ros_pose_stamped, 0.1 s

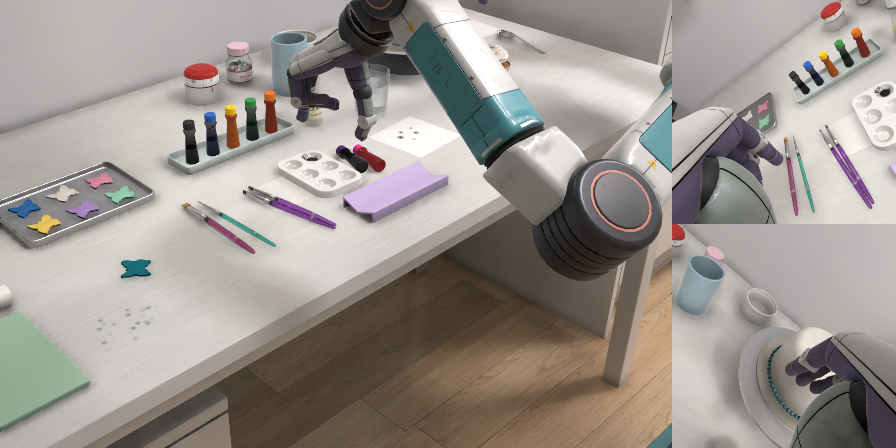R 622 56 947, 0 0 -100, 100 0 0, 93, tips 15 -10 122, 21 103 119, 4 105 123, -13 105 119, -28 101 98. L 405 547 932, 0 0 -100, -98 -21 0, 46, tips 15 -3 122, 15 -91 122, 6 -37 87, -9 -31 79, -18 -32 71. Camera -329 1218 1400, 62 -58 -53, -68 -73 -1
right_pose: {position: {x: 0.6222, y: 0.0557, z: 0.9467}, orientation: {x: -0.707, y: -0.707, z: 0.000, w: 0.000}}
right_gripper: {position: 0.0931}
right_thumb: {thumb_x: 0.0148, thumb_y: -0.0097, thumb_z: 0.1220}
right_index: {index_x: 0.0213, index_y: 0.1034, index_z: 0.1191}
right_middle: {middle_x: 0.0039, middle_y: 0.1051, middle_z: 0.1229}
right_ring: {ring_x: -0.0126, ring_y: 0.1054, ring_z: 0.1195}
right_little: {little_x: -0.0284, little_y: 0.1015, little_z: 0.0984}
left_pose: {position: {x: 0.4051, y: 0.5474, z: 0.9321}, orientation: {x: 0.779, y: -0.627, z: 0.000, w: 0.003}}
left_gripper: {position: 0.0458}
left_thumb: {thumb_x: 0.0152, thumb_y: -0.0032, thumb_z: 0.1215}
left_index: {index_x: 0.0149, index_y: -0.0914, index_z: 0.1216}
left_middle: {middle_x: 0.0060, middle_y: -0.0365, middle_z: 0.0868}
left_ring: {ring_x: -0.0088, ring_y: -0.0314, ring_z: 0.0788}
left_little: {little_x: -0.0182, little_y: -0.0325, little_z: 0.0706}

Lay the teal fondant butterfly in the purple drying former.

right_pose: {position: {x: 0.6223, y: 0.0557, z: 0.9466}, orientation: {x: -0.707, y: -0.707, z: 0.001, w: 0.000}}
left_pose: {position: {x: 0.4323, y: 0.5935, z: 0.9176}, orientation: {x: 0.821, y: -0.571, z: 0.000, w: -0.001}}
left_gripper: {position: 0.0319}
left_thumb: {thumb_x: 0.0152, thumb_y: -0.0132, thumb_z: 0.1085}
left_index: {index_x: 0.0159, index_y: -0.0804, index_z: 0.1076}
left_middle: {middle_x: 0.0065, middle_y: -0.0359, middle_z: 0.0868}
left_ring: {ring_x: -0.0089, ring_y: -0.0309, ring_z: 0.0786}
left_little: {little_x: -0.0181, little_y: -0.0323, little_z: 0.0703}
